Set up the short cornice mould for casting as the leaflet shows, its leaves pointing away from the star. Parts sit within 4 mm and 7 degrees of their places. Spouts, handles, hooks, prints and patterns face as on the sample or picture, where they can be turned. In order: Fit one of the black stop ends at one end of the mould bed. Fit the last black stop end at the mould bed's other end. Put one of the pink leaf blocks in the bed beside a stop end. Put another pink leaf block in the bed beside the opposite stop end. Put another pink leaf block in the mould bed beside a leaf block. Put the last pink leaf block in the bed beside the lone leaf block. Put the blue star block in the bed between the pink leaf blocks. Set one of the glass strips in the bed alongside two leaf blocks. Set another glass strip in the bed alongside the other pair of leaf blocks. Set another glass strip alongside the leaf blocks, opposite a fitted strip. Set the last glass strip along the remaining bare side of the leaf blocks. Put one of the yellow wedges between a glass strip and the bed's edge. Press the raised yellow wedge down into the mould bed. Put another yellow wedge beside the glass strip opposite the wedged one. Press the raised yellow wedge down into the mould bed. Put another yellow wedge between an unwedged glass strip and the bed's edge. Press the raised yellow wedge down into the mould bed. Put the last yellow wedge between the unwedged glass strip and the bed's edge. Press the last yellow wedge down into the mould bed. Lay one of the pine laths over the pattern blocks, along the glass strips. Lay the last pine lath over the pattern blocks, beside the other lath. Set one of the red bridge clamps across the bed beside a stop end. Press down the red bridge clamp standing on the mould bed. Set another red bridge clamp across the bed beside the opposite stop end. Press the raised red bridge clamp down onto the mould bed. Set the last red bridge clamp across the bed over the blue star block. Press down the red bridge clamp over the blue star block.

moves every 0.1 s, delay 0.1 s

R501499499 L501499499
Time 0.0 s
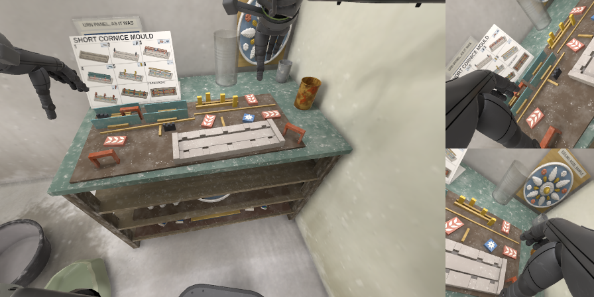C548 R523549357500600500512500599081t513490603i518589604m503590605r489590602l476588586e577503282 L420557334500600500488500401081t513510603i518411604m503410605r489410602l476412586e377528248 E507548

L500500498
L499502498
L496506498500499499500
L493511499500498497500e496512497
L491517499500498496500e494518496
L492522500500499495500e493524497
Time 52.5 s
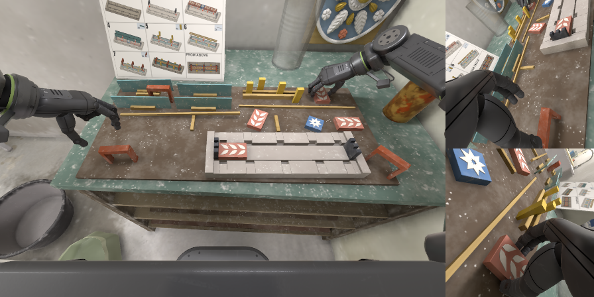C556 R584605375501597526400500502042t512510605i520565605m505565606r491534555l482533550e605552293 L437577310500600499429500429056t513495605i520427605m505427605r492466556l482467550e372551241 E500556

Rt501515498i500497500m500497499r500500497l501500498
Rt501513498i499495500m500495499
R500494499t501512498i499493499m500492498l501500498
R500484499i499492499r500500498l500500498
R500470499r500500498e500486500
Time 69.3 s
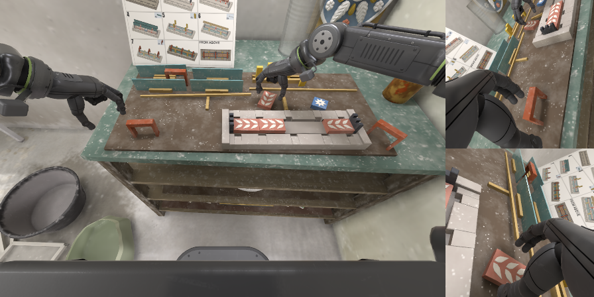C556 R538597365500600499415500553056t512505604i520573605m505573605r491534555l482533550e602541295 L436577322500600500429500429056t513495605i520427605m505427605r492466556l482467550e373543249 E500556

R501508508501490500500
R501504503
hold
hold
hold
hold
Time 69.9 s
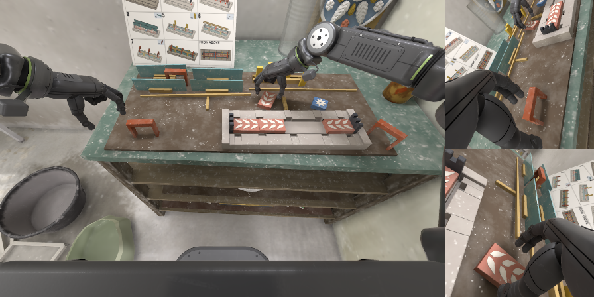C556 R538599368500600500409500543056t512505604i520573605m505573605r491534555l482533550e599546298 L436577322500600500429500429056t513495605i520427605m505427605r492466556l482467550e373543249 E500556

hold
hold
R501499500
hold
hold
R501500499
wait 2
R500505498
R500511498
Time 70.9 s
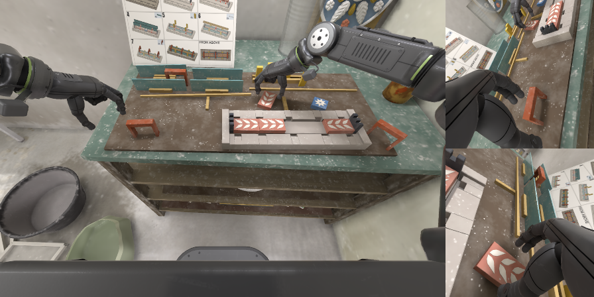C556 R539599369500600500410500543056t512505604i520573605m505573605r491534555l482533550e599546298 L436577322500600500429500429056t513495605i520427605m505427605r492466556l482467550e373543249 E500556

R501515498
R501514498
R501509498
R500504499
hold
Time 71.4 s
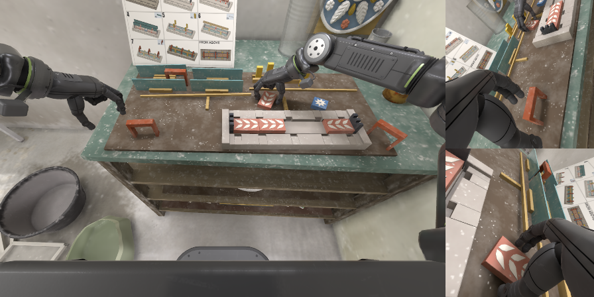C556 R539605368500600500410500543056t512505604i520573605m505573605r491534555l482533550e599549298 L436577322500600500429500429056t513495605i520427605m505427605r492466556l482467550e373543249 E500556

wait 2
Rt500503500i500498500m500497500
Rt500505500i500495500m500495500
Rt500505500m500495500
Rt500505500i500495500m500495500
Rt500505500i500495500m500495500
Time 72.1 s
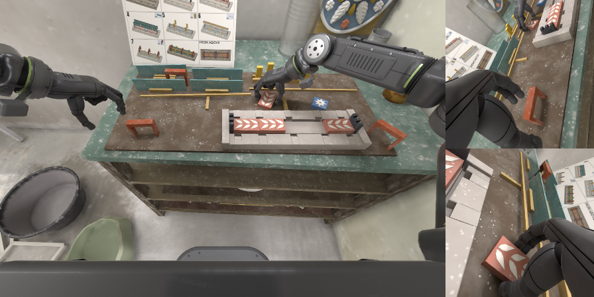C556 R539605368500600500410500543048t513509604i520569605m505569605r491534555l482533550e599549298 L436577322500600500429500429056t513495605i520427605m505427605r492466556l482467550e373543249 E500556

Ri500495500m500495500
Rt500499500i500495500m500499500
Rt500502500i500499500m500499500
Rt501508499i500498499m500498499r500500499l500500499
Rt501514498i499497499m500495498r500500497l501500498
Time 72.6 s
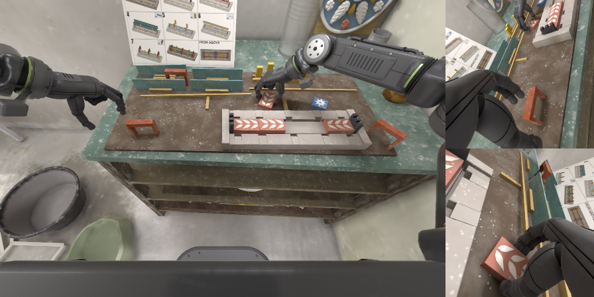C556 R539605368500600500410500543042t512510605i520564606m505565605r491534555l482533550e599549298 L436577322500600500429500429056t513495605i520427605m505427605r492466556l482467550e373543249 E500556

R501498499i499495499
R501488499t501513499i499493500m500493499l501501498e500492499
R501478498500502500500r500500498l501500498e502486497
R505473493500507500500i500493499r500500498l500500498e508482493
R511475487500513500500t500512498r500500498l500500498e516481486
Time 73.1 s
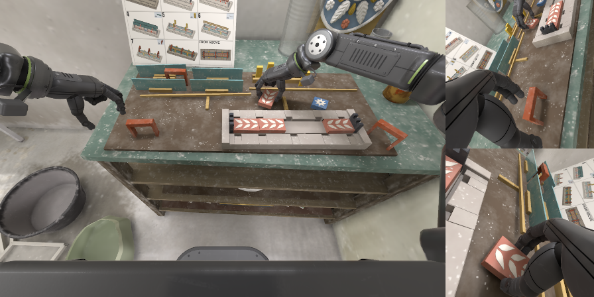C556 R539602368500600500410500543040t513513605i520565606m505565605r492534552l483533547e599546297 L436576322500600500429500429056t513495605i520427605m505427605r492466556l482467550e373543249 E500556

R515481482500518500500e522481479
R517488479500520500500t500513498r500500498l500501498e522483478
R517492478500521500500e521485477
R518495478500521500500e519485477
R518496478500522500500t501513498i499495499r500501498l500501499
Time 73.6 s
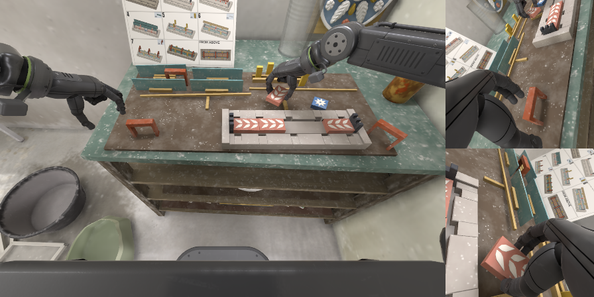C556 R545594361500600500424500565040t512512605i520564605m505564605r492534549l482534544e608538289 L436576322500600500429500429056t513495605i520427605m505427605r492466556l482467550e373543249 E500556

R517496478499522501500
R517496478499522501500
R517497478499521500500
R517497478500521500500
R517496478500522500500
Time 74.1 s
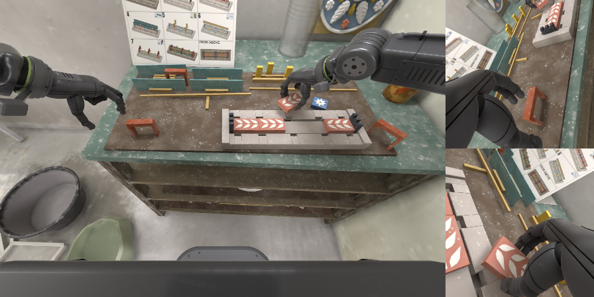C556 R552593352500600500449500586040t512512604i520565605m505565605r492535548l482535543e615534279 L436576322500600500429500429056t513495605i520427605m505427605r492466556l482467550e373543249 E500556

R517496479500522500500
R518497479500522500500e510500482
R518499479500522500500
R517500479500521500500r500501499
R515504481499518500500
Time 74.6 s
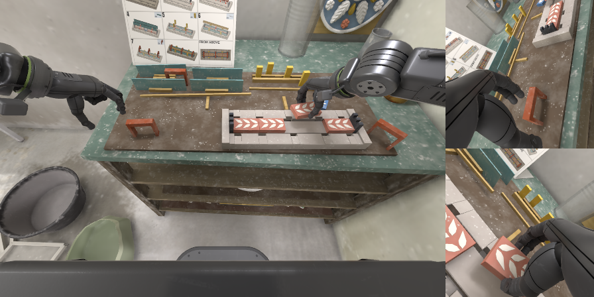C556 R560592343500600501480499598040t513512604i520565605m505565605r492535548l482535543e621535270 L436576322500600500429500429056t513495605i520427605m505427605r492466556l482467550e373543249 E500556

R512507485499515500500
R507507490
R503504495500505499500
hold
hold
